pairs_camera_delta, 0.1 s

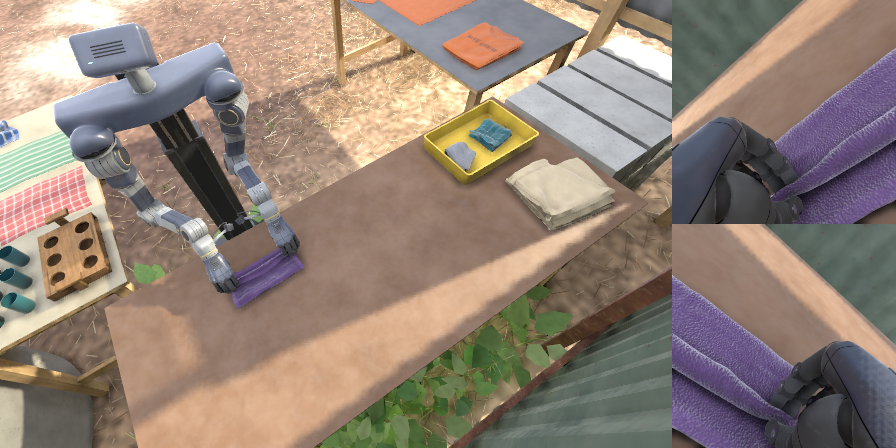R -364 212 1252, 18 64 75, 53 58 -62, 9, tips 15 35 124, 21 60 125, 4 60 125, -13 60 122, -28 61 109. L -187 103 1301, 18 64 75, -50 -60 63, 9, tips 15 -36 124, 21 -60 125, 4 -60 125, -13 -60 122, -27 -62 109. Base. Camera 1959, -9 -53 -84

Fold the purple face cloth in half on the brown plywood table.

R: position x=-1 y=-2 z=+2 rotation rx=+1.9 ry=-1.1 rz=+0.4 grip=+8 thumb thumb_x=-1 thumb_y=-5 thumb_z=+1 index index_x=+0 index_y=+3 index_z=+0 middle middle_x=+0 middle_y=+3 middle_z=+0 ring ring_x=+0 ring_y=+3 ring_z=+0 little little_x=+0 little_y=+4 little_z=+0 | L: position x=-2 y=-1 z=+2 rotation rx=+1.3 ry=-1.0 rz=+0.5 grip=+9 thumb thumb_x=+0 thumb_y=+6 thumb_z=+1 index index_x=+0 index_y=-4 index_z=+0 middle middle_x=+0 middle_y=-3 middle_z=+0 ring ring_x=+0 ring_y=-3 ring_z=+0 little little_x=+0 little_y=-3 little_z=+0 | base forward=+0 left=+0 turn_left=+0.0
